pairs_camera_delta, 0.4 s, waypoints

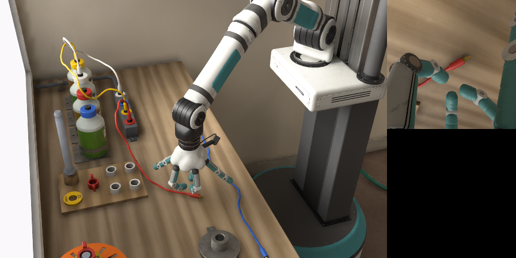R -11 162 1391, 0 81 59, -26 57 -78, 24, tips 0 -20 132, 111 -36 131, 12 16 132, -11 16 132, -113 -37 129. Base. Camera 998, 0 -81 -59

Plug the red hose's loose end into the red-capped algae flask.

position x=+0 y=+39 z=+31 rotation rx=-0.2 ry=+2.6 rz=+1.7 grip=+1 thumb thumb_x=+0 thumb_y=+0 thumb_z=+0 index index_x=+3 index_y=-1 index_z=-3 middle middle_x=+0 middle_y=+0 middle_z=+0 ring ring_x=+0 ring_y=-1 ring_z=+0 little little_x=+0 little_y=+0 little_z=+0 | base forward=+0 left=+0 turn_left=+0.0
